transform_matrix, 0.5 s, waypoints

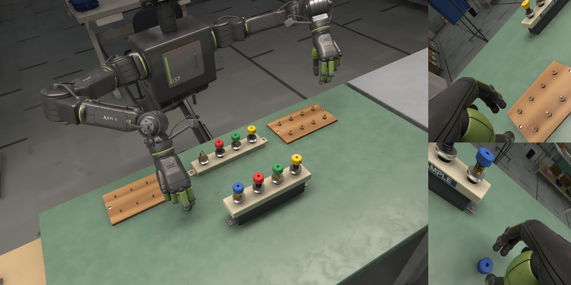R 572 -290 50, -1 -1 -100, 99 -15 -1, 36, tips 15 21 124, 24 72 125, 6 72 125, -10 40 66, -21 39 59. L 489 311 150, 0 0 -100, -93 36 0, 37, tips 16 -21 124, 23 -73 126, 6 -73 125, -10 -40 66, -21 -39 59. Base. Camera 1113 -468 743, -65 35 -67, 55 83 -10
right matrix: 0.146 0.989 -0.013 0.572 0.989 -0.146 -0.008 -0.290 -0.009 -0.012 -1.000 0.050; gripper: 0.036; thumb: 0.015 0.021 0.124; index: 0.024 0.072 0.125; middle: 0.006 0.072 0.125; ring: -0.010 0.040 0.066; little: -0.021 0.039 0.059
left matrix: -0.363 -0.932 0.002 0.489 -0.932 0.363 0.003 0.311 -0.003 0.000 -1.000 0.150; gripper: 0.037; thumb: 0.016 -0.021 0.124; index: 0.023 -0.073 0.126; middle: 0.006 -0.073 0.125; ring: -0.010 -0.040 0.066; little: -0.021 -0.039 0.059
base: 0.000 0.000 0.000

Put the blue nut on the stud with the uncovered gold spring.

right matrix: 0.112 0.994 -0.008 0.571 0.994 -0.112 -0.003 -0.288 -0.004 -0.008 -1.000 0.017; gripper: 0.035; thumb: 0.014 0.021 0.124; little: -0.021 0.039 0.060
left matrix: -0.363 -0.932 0.002 0.489 -0.932 0.363 0.002 0.311 -0.002 -0.001 -1.000 0.150; thumb: 0.015 -0.021 0.124; index: 0.024 -0.073 0.126
